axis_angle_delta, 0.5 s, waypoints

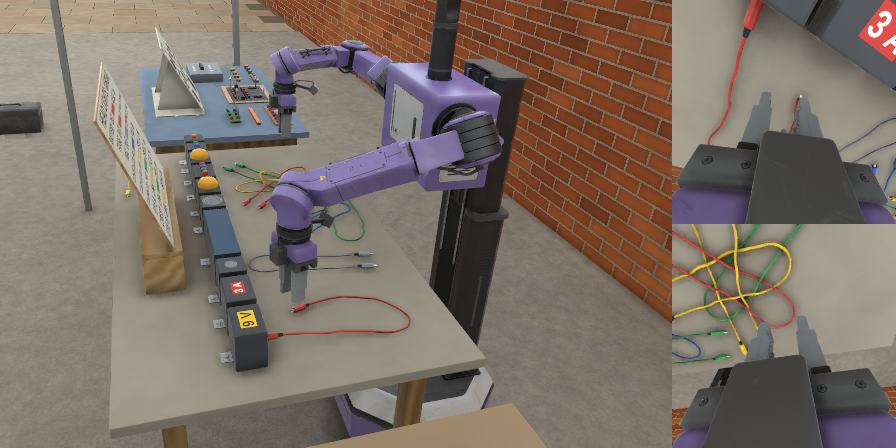R 381 -339 946, 0 0 -100, 3 -100 0, 30. L 523 423 885, 1 1 -100, 34 -94 0, 30. Base. Camera 744 1380 1569, -27 -84 -47, -96 28 5

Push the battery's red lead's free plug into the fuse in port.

right position: 0.0 0.0 0.0
left position: -2.6 -4.3 -0.3; rotation: -0.04 0.04 1.00 11.2
base: 0.0 0.0 0.0
